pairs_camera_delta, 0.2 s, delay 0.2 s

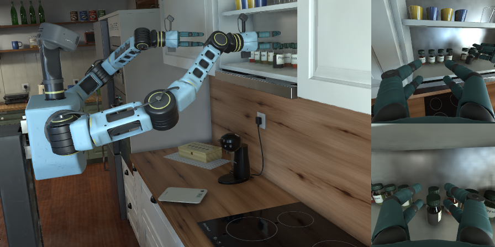R 292 -290 1422, 88 -17 44, 46 17 -87, 41, tips 19 -29 131, 19 29 131, -19 29 131, -19 -29 131. L 53 -331 1627, 100 -2 10, 10 21 -97, 42, tips 19 29 131, 19 -29 131, -19 -29 131, -19 29 131. Camera 1687, -6 -97 -22

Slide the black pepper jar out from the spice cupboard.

R: position x=+20 y=+3 z=+10 rotation rx=+0.0 ry=+0.1 rz=-0.1 grip=-1 thumb thumb_x=+0 thumb_y=+0 thumb_z=+0 index index_x=+0 index_y=+0 index_z=+0 middle middle_x=+0 middle_y=+0 middle_z=+0 ring ring_x=+0 ring_y=+0 ring_z=+0 | L: position x=-1 y=+0 z=+0 grip=+1 thumb thumb_x=+0 thumb_y=+0 thumb_z=+0 index index_x=+0 index_y=-1 index_z=+0 middle middle_x=+0 middle_y=-1 middle_z=+0 ring ring_x=+0 ring_y=+0 ring_z=+0
